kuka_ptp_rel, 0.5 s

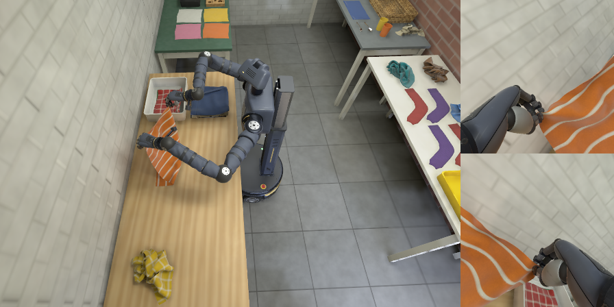R joints 112 6 -91 97 47 -99 95, 575 59 293, 47 -8 -88, 87 -13 48, 0, tips 16 49 121, 22 57 125, 4 53 124, -13 51 122, -28 53 109. L joints 95 66 -73 88 89 -47 2, 660 346 299, 44 -17 -88, -83 32 -47, 0, tips 17 -46 122, 24 -58 126, 4 -54 124, -12 -51 122, -27 -53 110. Torso joints 587. Base. Camera 152 1093 1423, 3 -53 -85, -100 -4 -1

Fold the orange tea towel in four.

R: PTP_REL {A1 7.12, A2 0.34, A3 4.97, A4 -0.84, A5 6.27, A6 -3.14, A7 -4.07}
L: PTP_REL {A1 6.66, A2 0.76, A3 2.66, A4 0.93, A5 1.03, A6 -8.10, A7 1.96}
L: SET_index({index_x -0.4, index_y 1.0, index_z -0.8})
L: SET_ring({ring_x 0.0, ring_y 0.9, ring_z 0.0})
L: SET_little({little_x 0.0, little_y 1.0, little_z 0.0})
SET_torso({t1 -0.9})
